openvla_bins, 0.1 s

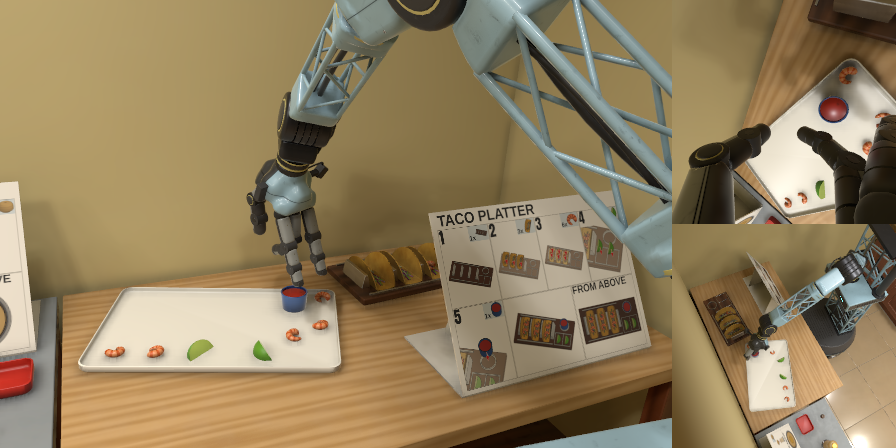R -131 23 1161, -29 71 64, 63 64 -43, 35, tips 0 -30 176, 30 123 159, 0 28 178, -30 124 157. Camera 1461, 4 -93 -37

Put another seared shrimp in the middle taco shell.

135 140 114 114 128 116 59 128 128 128 128 128 128 128 128 128 128 128 128
